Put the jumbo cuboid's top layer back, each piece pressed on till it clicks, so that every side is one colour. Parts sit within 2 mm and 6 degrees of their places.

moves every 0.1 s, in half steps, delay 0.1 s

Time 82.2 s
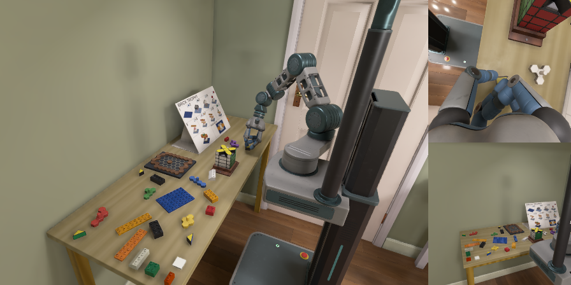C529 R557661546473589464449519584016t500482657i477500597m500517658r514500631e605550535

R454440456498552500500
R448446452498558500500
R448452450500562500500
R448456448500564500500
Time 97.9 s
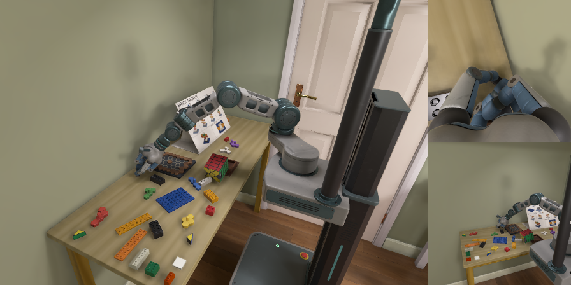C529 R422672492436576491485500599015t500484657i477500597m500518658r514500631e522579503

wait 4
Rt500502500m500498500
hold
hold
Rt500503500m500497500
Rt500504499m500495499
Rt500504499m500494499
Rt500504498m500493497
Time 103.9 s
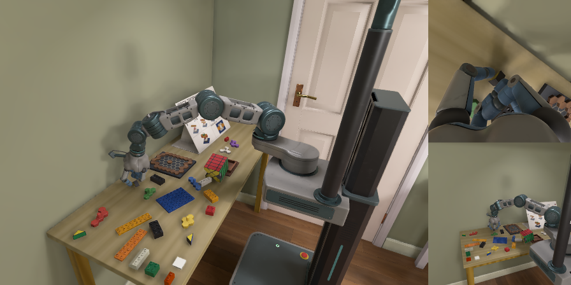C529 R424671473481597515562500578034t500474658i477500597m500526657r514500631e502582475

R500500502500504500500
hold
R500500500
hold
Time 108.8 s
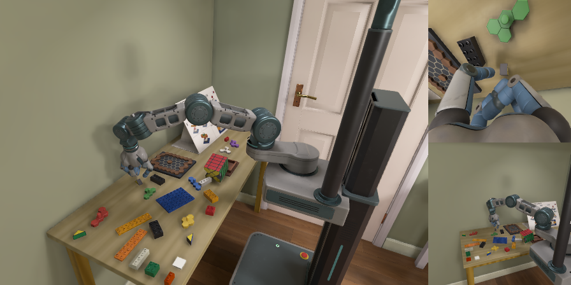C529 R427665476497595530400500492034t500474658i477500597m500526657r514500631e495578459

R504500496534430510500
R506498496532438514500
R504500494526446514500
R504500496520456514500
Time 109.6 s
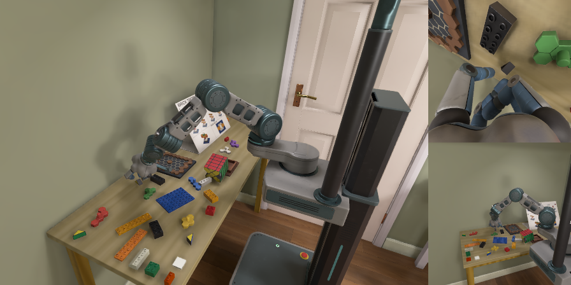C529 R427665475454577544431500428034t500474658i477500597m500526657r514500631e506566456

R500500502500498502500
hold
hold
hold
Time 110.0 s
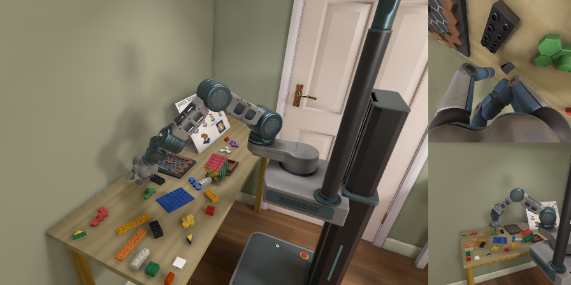C529 R427665475452577543433500426034t500474658i477500597m500526657r514500631e507567457

R500508500
R500518500
R500528502500498500500
R502532502
R502524502
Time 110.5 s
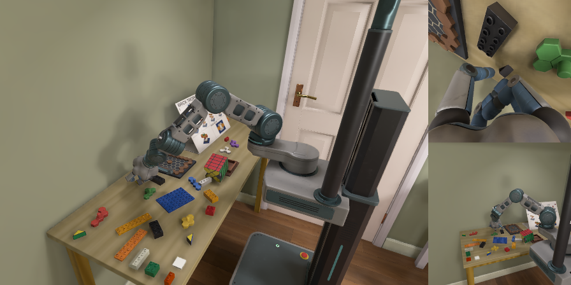C529 R427669475452577543433500426034t500474658i477500597m500526657r514500631e505570456

R500516500
hold
R500502500
hold
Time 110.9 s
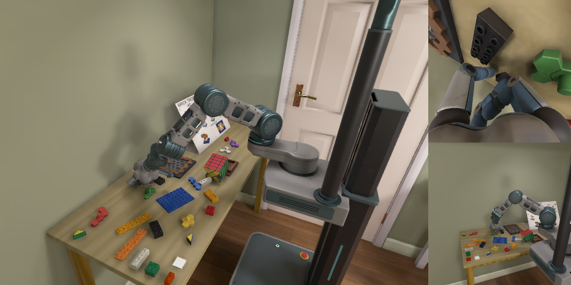C529 R427672475452577543433500426034t500474658i477500597m500526657r514500631e504571456

hold
Rt500511500m500493501
hold
Rt500509500
Rm500494500
Rm500495499
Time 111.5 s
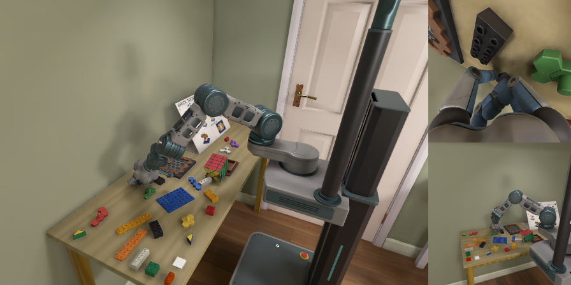C529 R427672475452577543433500426018t500483658i477500597m500520658r514500631e504571456

Rm500493499
Rt500502499m500491497
Rm500490496
Rt500504498m500490495
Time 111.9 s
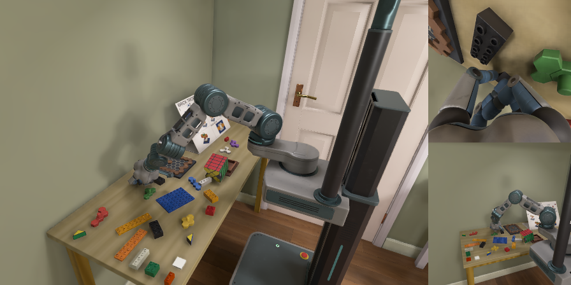C529 R427672475452577543433500426015t500483658i477500597m500516658r514500631e504571456

Rt500505497m500490495
Rt500507496m500492495
hold
hold
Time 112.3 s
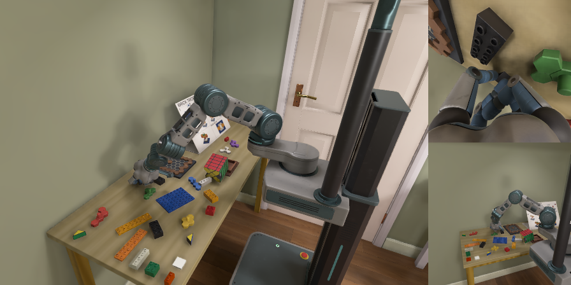C529 R427672475452577543433500426014t500483657i477500597m500516658r514500631e504571456

R500488500500502498500
R500476498498508496500
R498466490488524490500
R498466480478540484500
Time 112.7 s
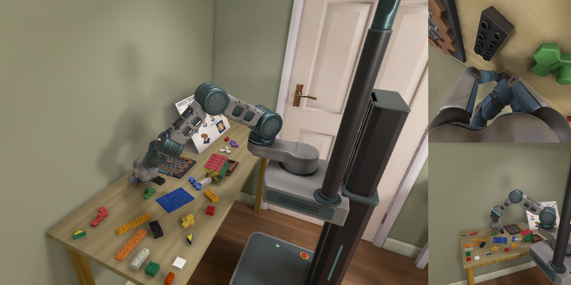C529 R427668474458580544427500431014t500484657i477500597m500517657r514500631e504569456

R500476470470554478500
R504484462464562478500
R504490462458566482500
R504492466456566486500
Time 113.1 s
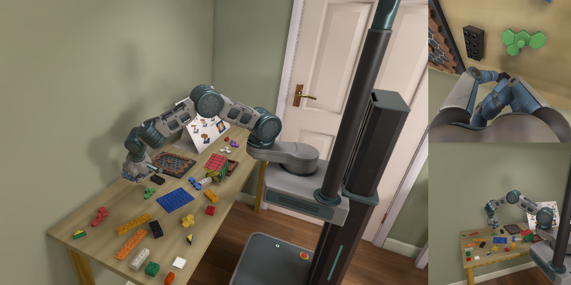C529 R429664466488594533405499468014t500484657i477500597m500517657r514500631e499573455

R506496472454566492500
R508498474454566498500
R508496476452566504500
R510496474452566508500
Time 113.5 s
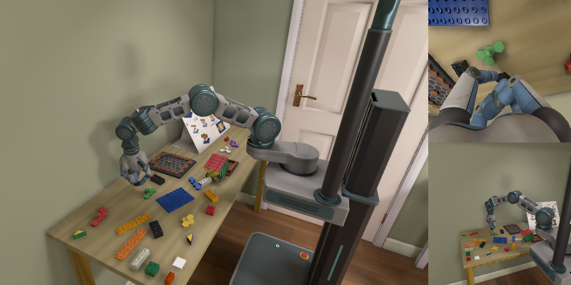C529 R430664460499600504401499515014t500484657i477500597m500517657r514500631e497572466

R514498474452568514500
R516500470454568518500
R518500468456566524500
R518502466460566530500e550450528
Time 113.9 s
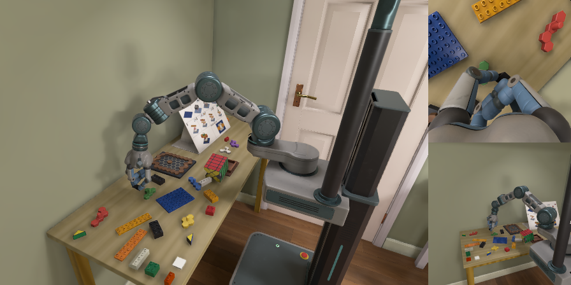C529 R433664453482596477420499560014t500484657i477500597m500517657r514500631e504562477

R518504464466568534500
R520504462470568538500
R520506456476566540500
R520510456482562540500
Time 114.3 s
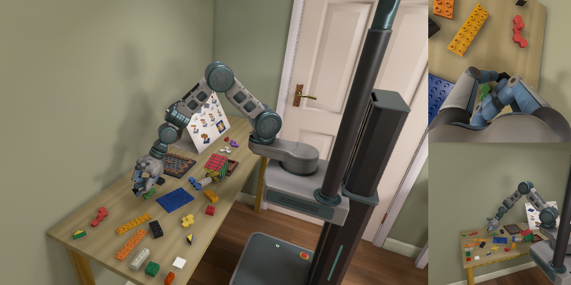C529 R435664445446581476458500591014t500484657i477500597m500517657r514500631e512554473

R518512458488552536500
R514514462494542530500
R510518474498534524500
R506522484500526520500
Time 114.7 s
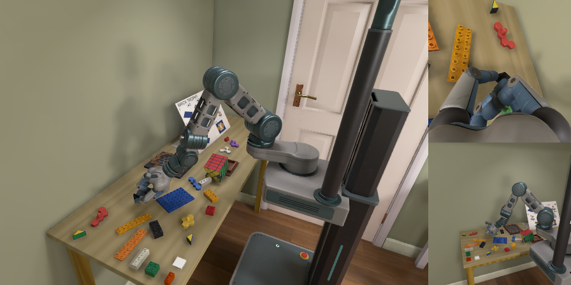C529 R438666438427567489486501599014t500484657i477500597m500517657r514500631e512555456

R504524494500514512500
R502520498
R502512502
hold
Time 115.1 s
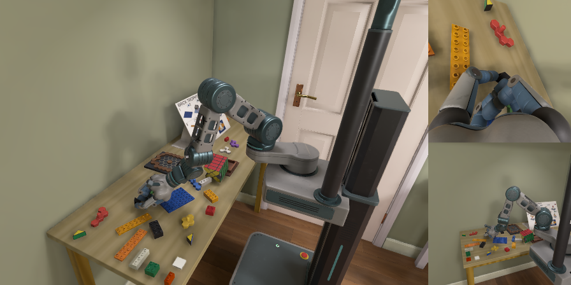C529 R438671437422562496495500600014t500484657i477500597m500517657r514500631e509562442

hold
hold
hold
Rt500488499m500507499
Rt500491498
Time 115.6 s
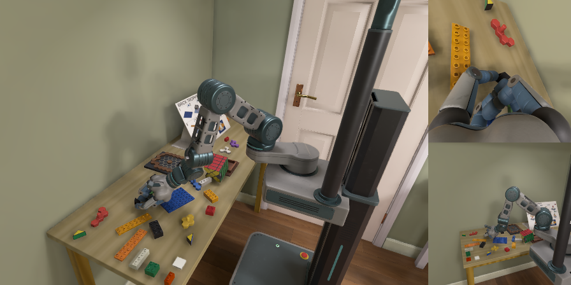C529 R438671437422562496495500600016t500482657i477500597m500517657r514500631e509563441

Rt500491497
Rt500494500m500508501
Rt500498502m500505501
Rt500500503m500503501
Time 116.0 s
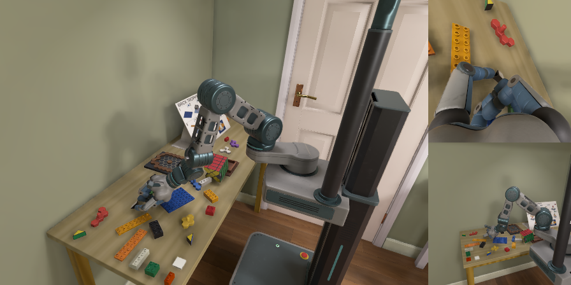C529 R438671437422562496495500600035t500472656i477500597m500526657r514500631e509563441

hold
hold
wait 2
R498490500
R498478500
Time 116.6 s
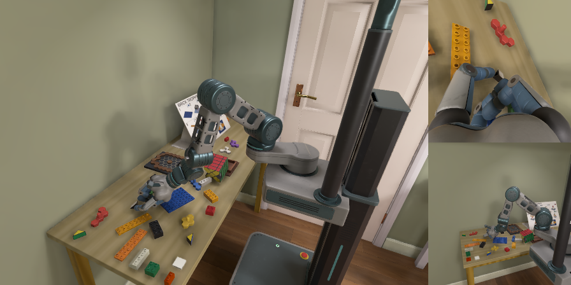C529 R438671437422562496495500600034t500473657i477500597m500527658r514500631e509562442

R500468502
R500464502
R500470502
R500480500
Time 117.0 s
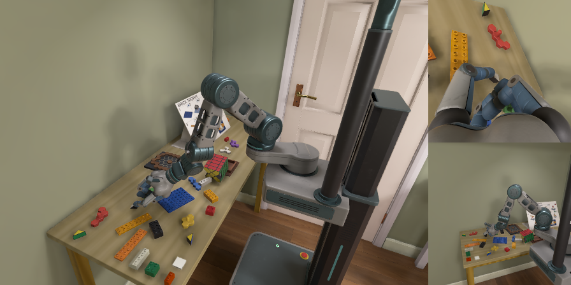C529 R438664437422562496495500600034t500473657i477500597m500527658r514500631e512557444

R500490500
R500496500500502502500
hold
hold
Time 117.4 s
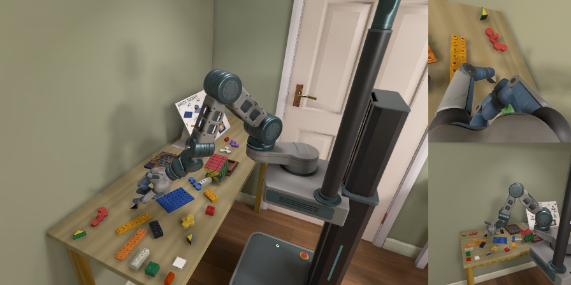C529 R438662437421562497496500600034t500473657i477500597m500527658r514500631e513556444

hold
Rt500507500m500493500
hold
hold
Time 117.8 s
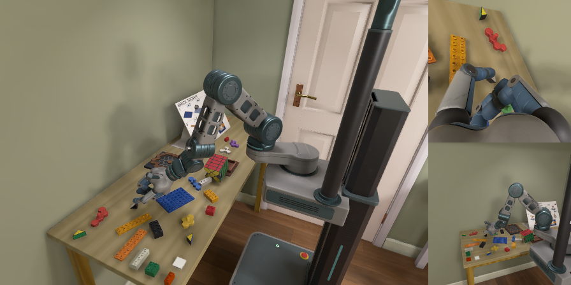C529 R438662437421561497496500600025t500478657i477500597m500523658r514500631e513556444

Rt500502500
hold
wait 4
R496490502
R494480502502496500500
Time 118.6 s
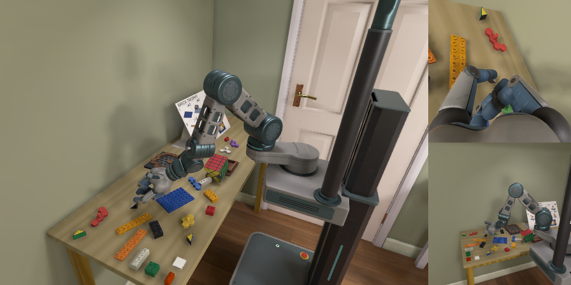C529 R438662437421561497496500600021t500480657i477500597m500520658r514500631e513555444

R494478504506480498500
R496484508510464498500
R496492510512446502500
R494498510514432504500
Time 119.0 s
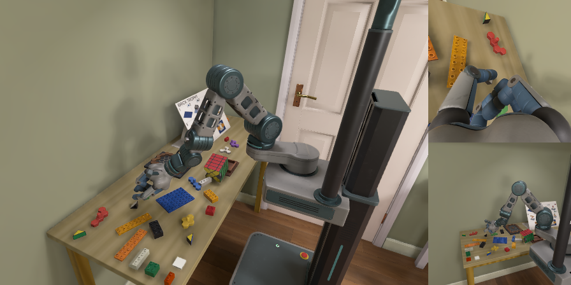C529 R437659438423562486478495597021t500480657i477500597m500520658r514500631e515552458

R494502510516426506500
R496504508516424508500
R496506504514422510500
R496508506512424512500
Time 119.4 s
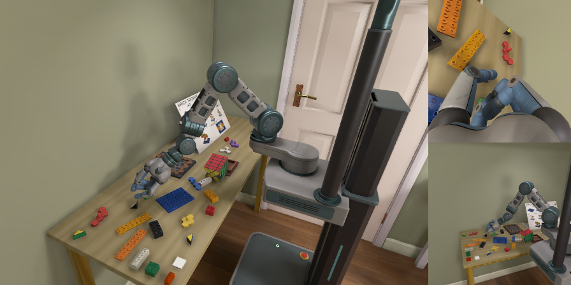C529 R436660439435563457434481573021t500480657i477500597m500520658r514500631e512559482

R496508508508426514500
R496508506506430514500
R496510506506436514500
R496510504504446512500
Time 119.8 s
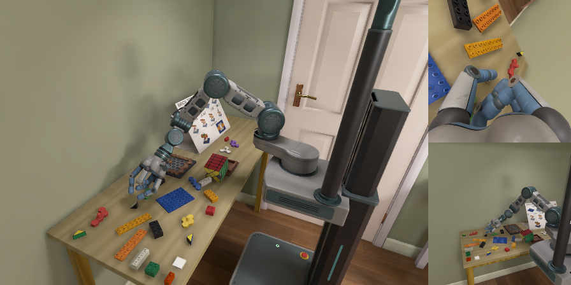C529 R436661439454561436411471536021t500480657i477500597m500520658r514500631e508568493

R496508502502456510500
R498508502500466508500
R498506502500476506500
R498504502500486504500
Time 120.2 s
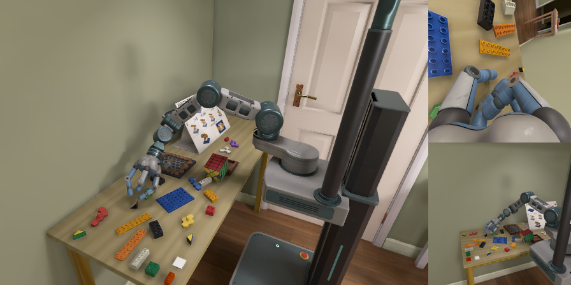C529 R435663439474560424407463502021t500480657i477500597m500520658r514500631e501581499

R500502500500492502500
hold
hold
R500500500
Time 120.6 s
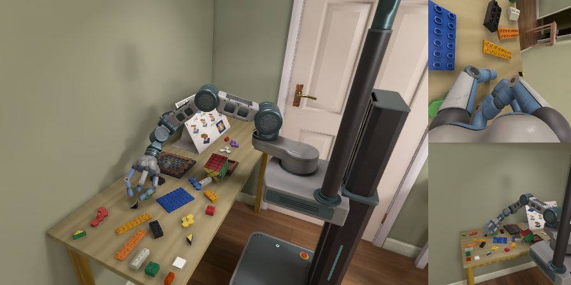C529 R435663439478560423408462497021t500480657i477500597m500520658r514500631e500583499

hold
R500504500
R500514500
R500524500
R500530500
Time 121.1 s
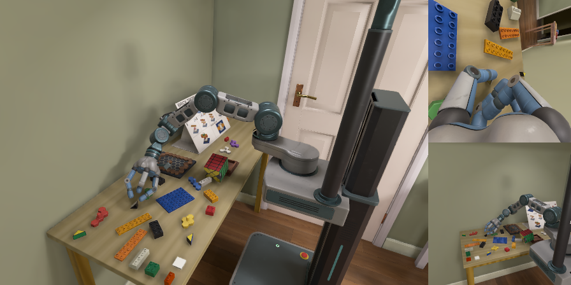C529 R435666439478560423408462497021t500480657i477500597m500520658r514500631e500585499

R500528500500502500500
R500520500
R502512500
R500504500
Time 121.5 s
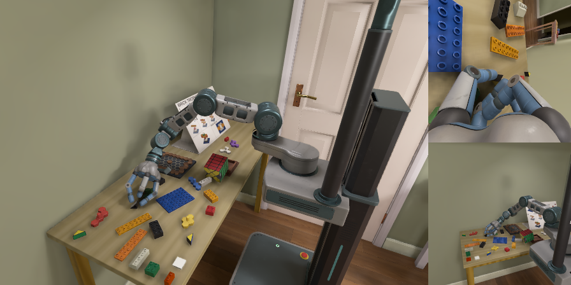C529 R435671439477560423408462498021t500480657i477500597m500520658r514500631e499588499

hold
hold
Rt500508500m500493500
hold
Rm500493500
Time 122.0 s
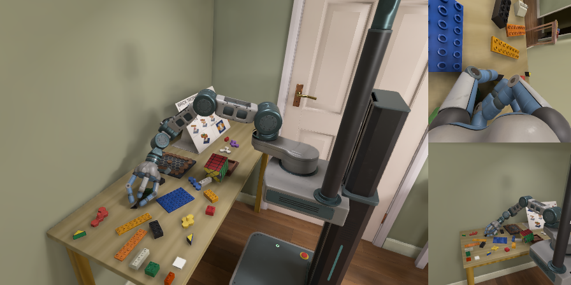C529 R435671439477560423408462498011t500486658i477500597m500516658r514500631e499588499

Rm500494500
hold
Rt500501500m500494499
Rt500502500m500492498
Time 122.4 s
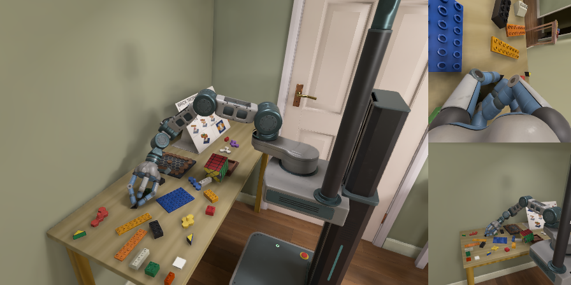C529 R435671439477560423408462498005t500487658i477500597m500512658r514500631e499588499

Rm500491497
Rt500503499m500490496
Rt500504497m500490494
Rt500505496m500492495
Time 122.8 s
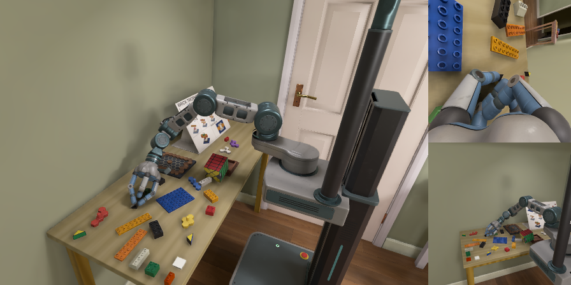C529 R435670439477559423408462498004t500487658i477500597m500510659r514500631e499588499

Rt500506496m500494496
hold
R500496500
R500486500
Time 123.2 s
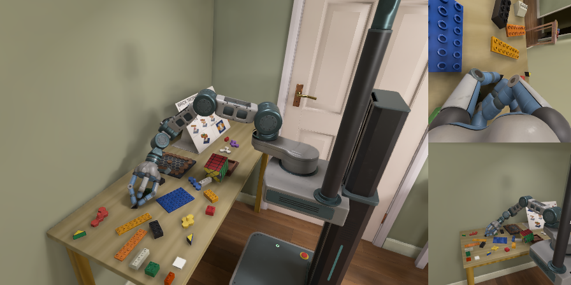C529 R435670439477560423408462498003t500488657i477500597m500510658r514500631e499588499

R500476498510500498500
R500474496524502494500
R498476492540504490500
R498476490554504490500
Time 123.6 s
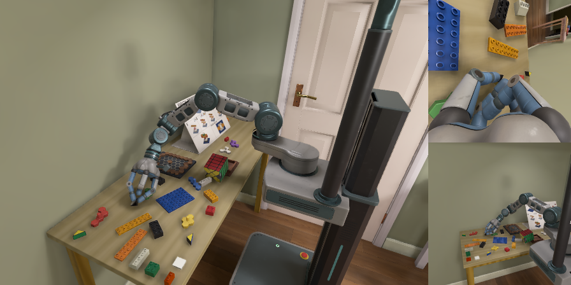C529 R435667439478569431407465495003t500488657i477500597m500510658r514500631e500581497

R494478488562504491500e525432414
R488484484566504491500e515460402
R484492482568502493500e505480390
R484498480570498497500
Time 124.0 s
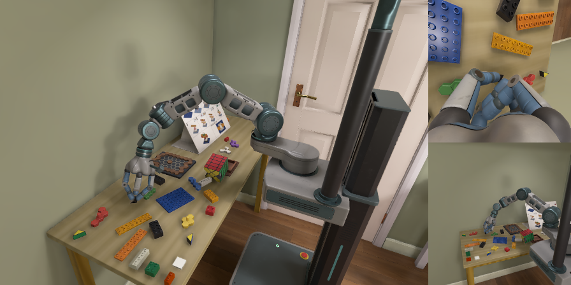C529 R433664437482594472404477482003t500488657i477500597m500510658r514500631e504567474

R486504478570496499500
R488508478570496501500
R490512480570494503500
R496516482568492505500
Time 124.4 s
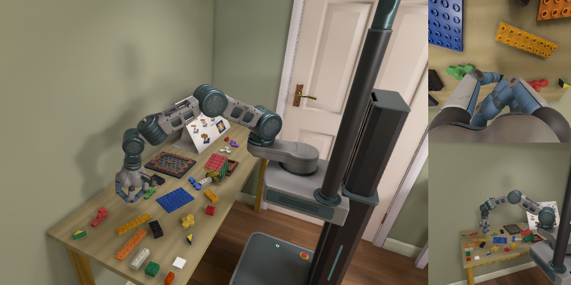C529 R430665435482597519405489470003t500488657i477500597m500510658r514500631e502574447

R500520486562492507500
R502520490556492506500
R504520494546492506500
R506520496534494506500
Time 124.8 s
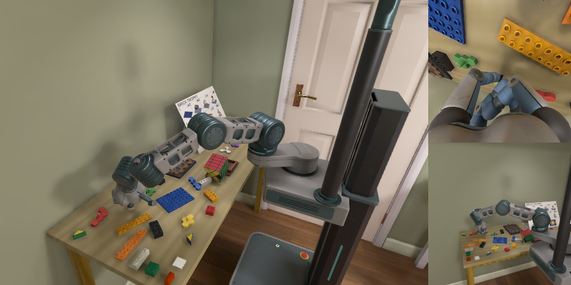C529 R430668433477583551408498461003t500488657i477500597m500510658r514500631e502590420

R504520502522496504500
R502518504
R502514500
R502506502502500502500
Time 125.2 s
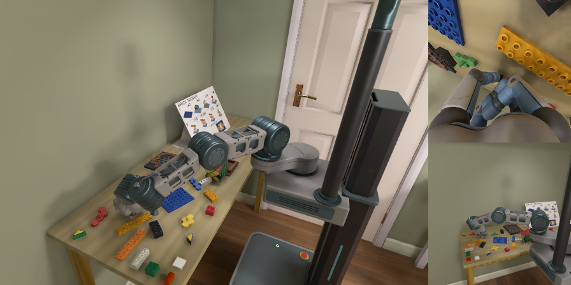C529 R430671433474577558409500460003t500488657i477500597m500510658r514500631e503597414

R500502500
hold
hold
Rt500490500m500507500
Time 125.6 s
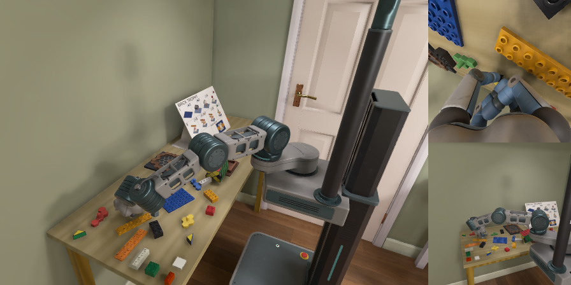C529 R431672433474577559409500460003t500488657i477500597m500510658r514500631e504598414

Rt500491498
Rt500491498
Rt500491500m500507500
Rt500495502m500507500
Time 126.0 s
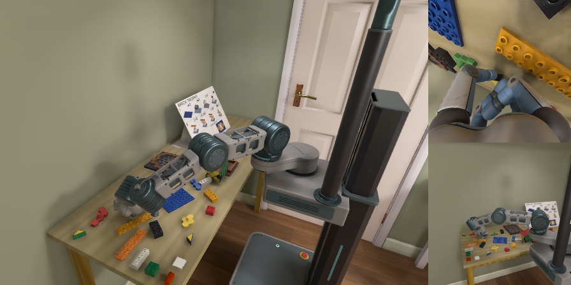C529 R430672433474577559409500459021t500478655i477500597m500517658r514500631e504598414

Rt500498502m500507500
hold
hold
hold
R500490500
